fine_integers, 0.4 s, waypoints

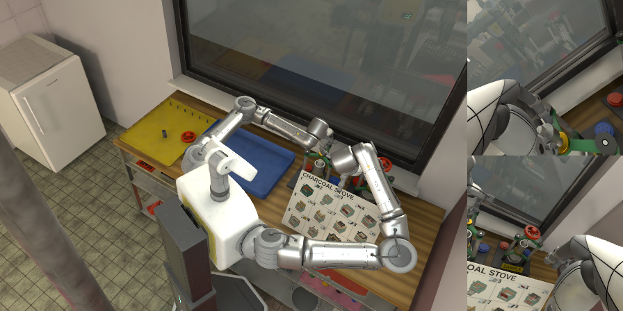R 533 -179 1254, 0 0 -100, 100 0 0, 104, tips 9 -10 133, 25 112 135, 6 113 135, -11 113 131. L 727 114 1074, 0 0 -100, -93 -35 0, 26, tips 15 -31 134, 26 -73 135, 7 -74 136, -11 -43 71. Base. Camera -354 -675 2407, 39 55 -74, 82 -58 -1
53342,-17909,125423,-22200,-22202,29,10370,876,-999,13306,2487,11225,13492,649,11268,13534,-1135,11309,13134,72661,11413,107426,25836,-17826,12,2645,1529,-3084,13437,2550,-7341,13543,710,-7358,13593,-1117,-4329,7108,0,0,0

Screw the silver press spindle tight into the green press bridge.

53242,-17789,125473,-22202,-22204,23,10370,877,-993,13308,2491,11221,13493,655,11266,13535,-1140,11305,13136,72647,11493,107302,20341,-24008,-50,877,1631,-4247,13087,2450,-6763,13384,653,-6696,13335,-1117,-4329,6808,6,-6,-5
